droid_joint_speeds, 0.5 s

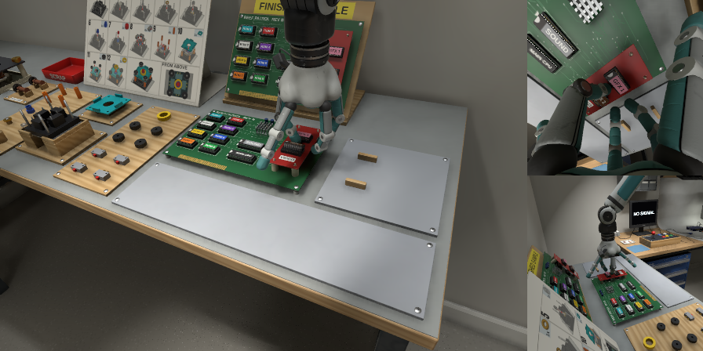R joints -9 57 82 0 41 78, 665 96 45, 0 0 -100, 35 -94 0, 31, tips 0 -23 147, 112 -36 130, 14 19 147, -13 19 146, -113 -37 129. Torso joints 807. Camera 269 -257 406, 48 60 -64, 74 -67 -7

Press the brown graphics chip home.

[0.00, -0.02, 0.03, 0.00, -0.01, 0.00, 0.81, 0.000, 0.000, 0.000, 0.000, 0.000, 0.000, 0.000, 0.000, 0.000, 0.000, 0.000, 0.000, 0.000, 0.000, 0.000, 0.000]
